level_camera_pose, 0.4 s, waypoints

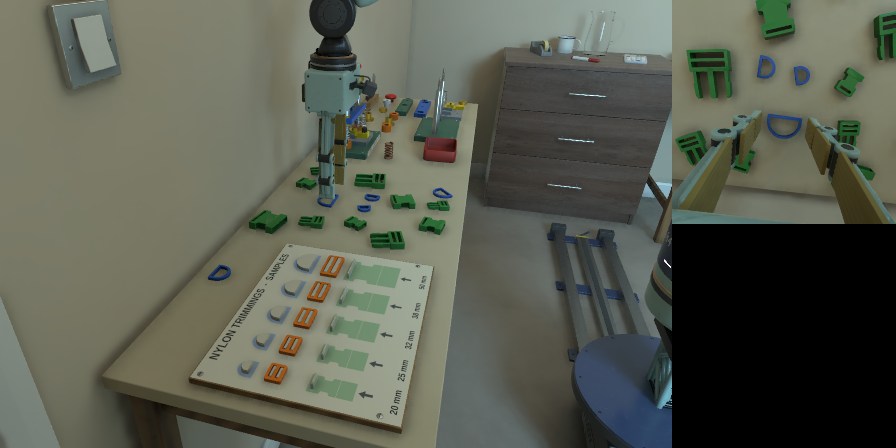R -5 432 985, 0 100 0, -28 0 -96, 69. Camera 484, 0 48 88, 100 -1 0
R499608496500600500472500404069

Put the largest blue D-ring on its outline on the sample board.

R498615496500600500472500404069
